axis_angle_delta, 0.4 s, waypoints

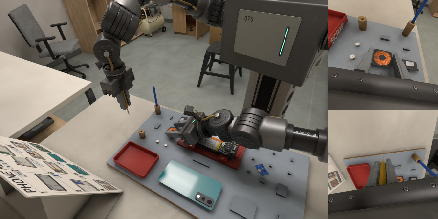R 636 -206 139, 0 0 -100, -94 -35 0, 14. L 544 -65 38, 24 -83 -50, -96 -27 0, 43. Camera 849 308 552, -45 -61 -65, -74 66 -10

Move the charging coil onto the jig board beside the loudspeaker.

right position: 0.0 -0.1 0.0; rotation: -0.54 -0.74 0.40 0.2; gripper: 0.0
left position: -0.1 0.0 -0.3; rotation: 0.94 0.28 -0.20 0.3; gripper: 5.8
